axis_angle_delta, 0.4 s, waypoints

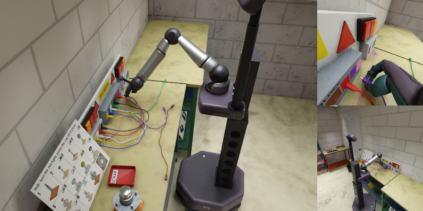R 652 -14 915, 42 5 -91, 13 -99 0, 8, tips 15 35 124, 24 58 126, 7 57 125, -10 43 56, -22 42 51. Base. Camera 63 1468 2070, 19 -76 -62, -97 -24 0

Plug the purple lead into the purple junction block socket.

position: 0.7 0.0 0.4; rotation: -0.10 0.99 -0.07 6.8; gripper: 0.0; thumb: 0.0 1.4 -0.5; index: -0.1 -0.6 -0.2; middle: -0.1 -0.8 -0.4; ring: 0.0 0.0 0.0; little: 0.1 -0.1 0.1
base: 0.0 0.0 0.0
